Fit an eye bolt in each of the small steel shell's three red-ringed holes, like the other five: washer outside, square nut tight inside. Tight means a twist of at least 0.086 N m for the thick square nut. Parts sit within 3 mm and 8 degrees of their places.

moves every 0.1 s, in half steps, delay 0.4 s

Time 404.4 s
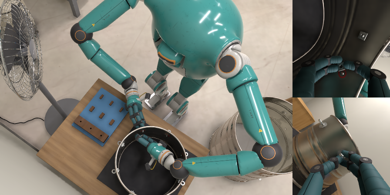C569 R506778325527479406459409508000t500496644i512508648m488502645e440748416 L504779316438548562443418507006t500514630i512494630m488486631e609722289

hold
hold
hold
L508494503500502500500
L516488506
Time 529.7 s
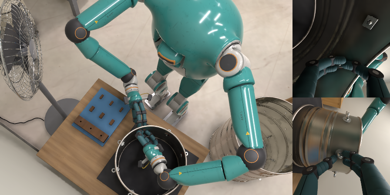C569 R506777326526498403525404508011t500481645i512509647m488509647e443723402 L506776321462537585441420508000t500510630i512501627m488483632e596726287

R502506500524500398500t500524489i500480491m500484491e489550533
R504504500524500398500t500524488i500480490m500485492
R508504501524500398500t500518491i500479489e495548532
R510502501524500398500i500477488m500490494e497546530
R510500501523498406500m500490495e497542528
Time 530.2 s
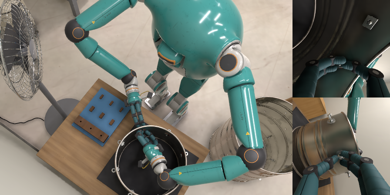C569 R506778326524495403457410494000t500490642i512506646m488499642e440734409 L506776321462537585441420508000t500510630i512501627m488483632e596726287

R508498501514498441500e498526518
R506496501504498478500
R506496499500498496500
hold
R506496499500498496500i500476487m500490494
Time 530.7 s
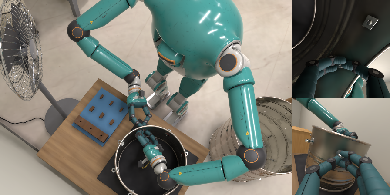C569 R507779326520496402406472482000t500491642i512506646m488497642e439745417 L506776321462537585441420508000t500510630i512501627m488483632e596727287

R508496501507498473500
R508494501513498447500
R510494499516498435500e502522516 Lt500484489i500506496m500520488
R510494499514498437500e503518514
R508492499508498461500e501510508
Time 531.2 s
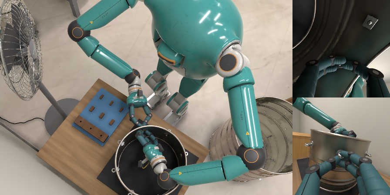C569 R507779326519496402403483482000t500491642i512506646m488497642e439747418 L506776321462537585441420508000t500510630i512501627m488483632e596726287

R506494499504498484500t500517492i500475486
hold
hold
R506492499504498478500
R508492499510498455500
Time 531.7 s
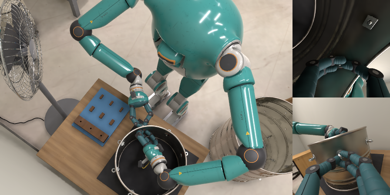C569 R508779326518498402405526483000t500491642i512506647m488496642e439751422 L506776321462537585441420508000t500510630i512502627m488483632e596726287

R506490499512498443500t500516491i500474484
R506490499511498447500e503516512
R506490497507498467500
R504492496t500515492i500481491m500492496
Rt500511494i500484493m500495498
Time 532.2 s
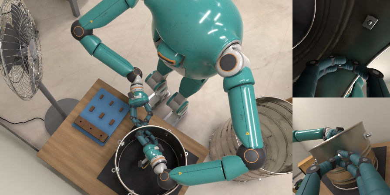C569 R508778327517500401416552485000t500492643i512506647m488497642e440755425 L506776321462537585441420508000t500510630i512502627m488483632e596726287

Rt500507496i500487494m500498499
R504492496498498496500t500503499i500490496m500501501
R504492496504498476500t500499500i500493497m500503501
R504490496508498457500t500499501i500494498m500503502
R504490496511498445500
R504494496513498447500t500503499i500492497m500501501e505516515
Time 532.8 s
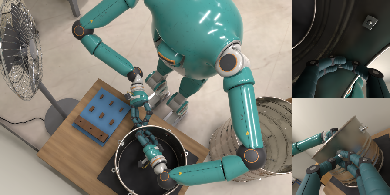C569 R509778327517501401424564487000t500491643i512506647m488497643e440756426 L506776321462537585441420508000t500510630i512502627m488483632e596726287

R504498498507498467500t500505498i500491496m500499499
Rt500506498i500490496m500498499
R506500499500500498500t500506498m500498499
Rt500507497i500489496m500498499
Rt500508497m500497499
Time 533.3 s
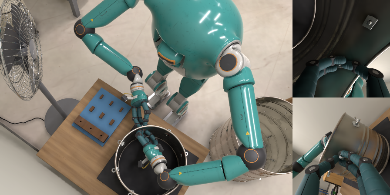C569 R509777326518502402453588494000t500487645i512508647m488501645e441761430 L506776321462537585441420508000t500510630i512502627m488483632e596726287

Rt500506498i500491497m500498499
Rt500502499i500497499m500499500
Rt500499500i500501500m500502500
Rt500497500i500502500m500503501
Rt500496500i500504500m500505500
Rt500495500i500505500m500505500
Rt500492500i500515499m500516501
R504502500t500495501i500516500m500515502
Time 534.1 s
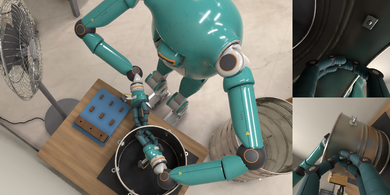C569 R509776326518502402458591495000t500487645i512507647m488499644e441762431 L506776321462537585441420508000t500510630i512502627m488483632e596726287

Rt500498501i500516500m500513502
Ri500510500
Ri500501500m500504501
Ri500495500
R500500500500500502500
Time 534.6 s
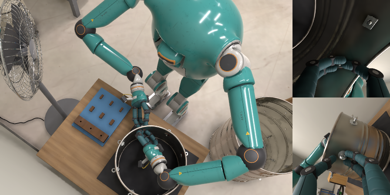C569 R509777326518502402458591494021t500479645i512520646m488514645e441762431 L506776321462537585441420508000t500510630i512502627m488483632e596726287

R500500500497498512500
R498502500493498525500
R496504502487496549500
R496504502483496567500e486464477 Lt500485490
R496502502483498573500
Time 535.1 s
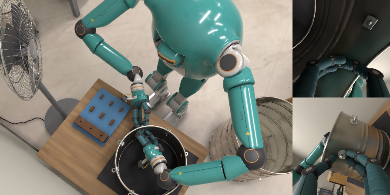C569 R509777326518502402457590494023t500480646i512521646m488519647e442762431 L506776321462537585441420508000t500510630i512502627m488483632e596726287

R496504500485498567500
R496502500490498543500
R498500500496498520500
R500500502499500506500
hold
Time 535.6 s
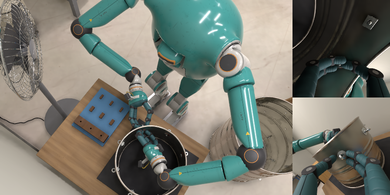C569 R508778327521500402418555483023t500480646i512520646m488519647e439755427 L506776321462537585441420508000t500510630i512502627m488483632e596727287

hold
hold
hold
R502502500
R504504500t500504500i500497500m500496500
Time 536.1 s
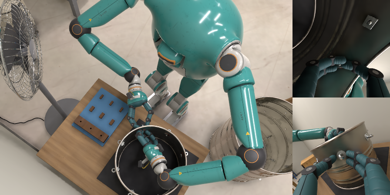C569 R508778327521500402411542481023t500480646i512520646m488519647e438752425 L506776321462537585441420508000t500510630i512502627m488483632e596727287

R504504502t500505500i500496500m500495500
Rt500505500i500496500m500495500
Rt500505500i500496500m500495500
R500500500t500505500i500496500m500495500
Rt500505500i500496500m500495500
Rt500505500i500496500m500495500
Rt500505500i500496500m500495500
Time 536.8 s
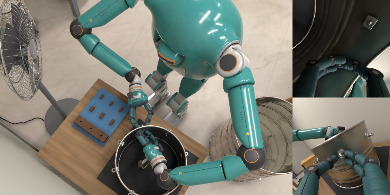C569 R509778327521500402411542481014t500484646i512516646m488515647e438753425 L506776321462537585441420508000t500510630i512502627m488483632e596727287

Rt500505500i500496500m500495500
Rt500502500i500498500m500495500
Rt500509495i500493497m500493497
Rt500518489i500486493m500487492
Rt500524484i500480489m500483489
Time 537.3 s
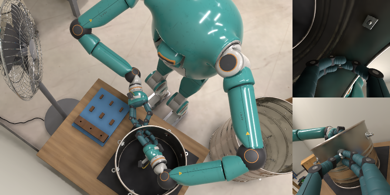C569 R509778327521500402411542481000t500492646i512511647m488507647e439753425 L506776321462537585441420508000t500510630i512502627m488483632e596727287

Ri500482491m500485491
R500500502t500522486i500481491m500486492
R500500502500500496500
R500500502501500492500m500487493
R500500502501498490500
R500500502503498492500 Lm500521487
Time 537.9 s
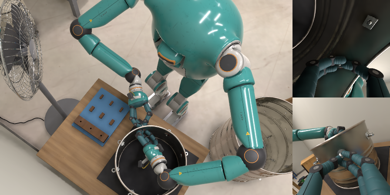C569 R509778326521500402411542481000t500496644i512509645m488500643e439753425 L506776321462537585441420508000t500510630i512502627m488483632e596727287

R500500502503500494500
Re498494498
hold
hold
hold
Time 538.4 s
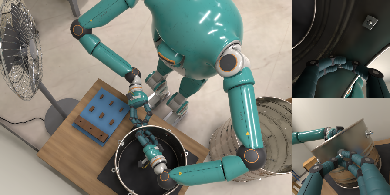C569 R509778327521500402414547481000t500496644i512509645m488500643e439754425 L506776321462537585441420508000t500510630i512502627m488483632e596727287

R500500502504498482500
R500498500507498469500
R500500500504498476500
hold
R500500502500500498500
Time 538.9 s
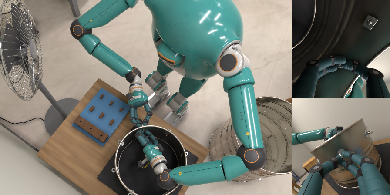C569 R509778326521500402415550482000t500496644i512509645m488500643e439753425 L506776321462537585441420508000t500510630i512502627m488483632e596726287

hold
hold
R500498502504498484500
R500498502505498470500
R500498502504500478500
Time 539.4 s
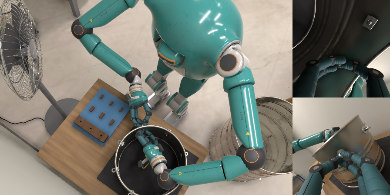C569 R509778326521500402422561483000t500496644i512508645m488500643e439756427 L506776321462537585441420508000t500510630i512502627m488483632e596726287

Rt500518490i500486494m500491495
Rt500514493i500489496m500494497
Rt500510495i500492497m500497499
hold
Rt500512494i500490496m500494497
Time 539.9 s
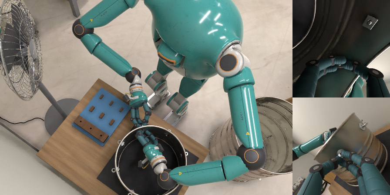C569 R509778326521500402431571485000t500496644i512509645m488500643e440758428 L506776321462537585441420508000t500510630i512502627m488483632e596726287

R500500500500500500500 Lt500489494i500504497m500516491
R500500500497500514500t500514493i500488495m500493496 Lt500496498i500502499m500506497
R498500502493498525500e495482487 L502502504t500501500i500499500m500499500
R498502500493498525500t500506496i500494497m500499499 L502502502t500502500i500498500m500498500
R498500500496500520500t500493499i500504499m500511501 Lt500504500i500496500m500496500
R500500502499500512500t500484501i500511501m500517502 L500502500t500505500i500495500m500495500
R500500504500500504500t500482501i500513501m500518502 L500500498t500511501i500483502m500492500
R499500506t500485502i500511502 L500498496t500511500i500484502m500496499
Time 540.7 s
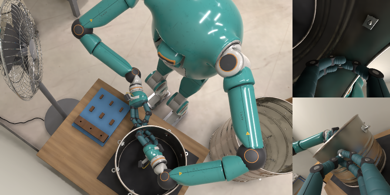C569 R509778326522500402422560482000t500496644i512509646m488502644e439755426 L507776320462537585441420508002t500511630i512501628m488483632e597727287

R499500510t500495501i500504501m500505501 L501494492t500506499i500490502m500502499
R496500522t500492500i500508500m500509500 L501490486496494496500t500510500i500489501m500498499
R491500535t500497500i500504500m500506500 L504484478493488487500t500503499i500494501m500500499
R487498553t500489500i500511500m500513500 L507468469492484481500t500508501i500487501m500491500
R486494565t500488500i500513500m500514500e479490552 L510450461490480477500t500506501i500489501m500493500
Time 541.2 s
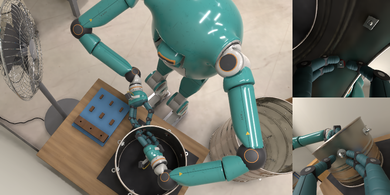C569 R509778328521500402419555482028t500476646i512522647m488520646e439754427 L507776320462537585441420508024t500522630i512485629m488477631e597726287

R485488571e478484556 L510430459488482483500
R487486567e480482556 L510416461487488491500i500496500
R489488553 L507414465488494495500t500501499
R493492535i500501500m500501500 L507420469490496497500t500500499
R496496518 L506440477494496499500
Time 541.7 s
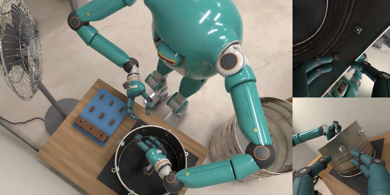C569 R506777340521500402419556482052t500465646i512534647m488534647e435753436 L508768312458549576429430505042t500530630i512472631m488471631e601718287

R497498508 L504458484496498500500
L501478492
L500490496
L500498498
hold
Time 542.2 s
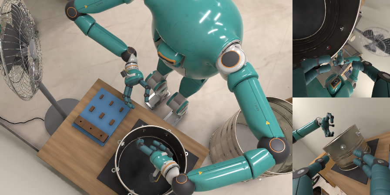C569 R504775351521500402419556482060t500461645i512538647m488538646e432750447 L511748303455557569426433508045t500532630i512470631m488470631e606706289

hold
hold
hold
hold
hold
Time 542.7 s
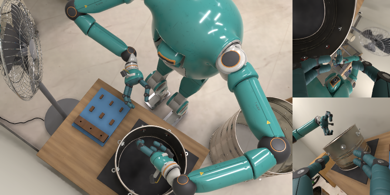C569 R503775351521500402419556482060t500461645i512538647m488538646e432750447 L510746303456558569426433508045t500532630i512470631m488470631e606705289

hold
hold
hold
hold
hold
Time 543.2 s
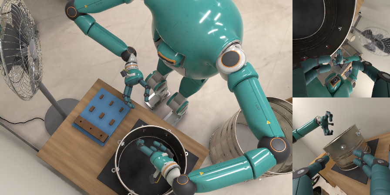C569 R503775351521500402419556482060t500461645i512538647m488538646e432750447 L510746303456557569426433508045t500532630i512470631m488470631e606705289

done
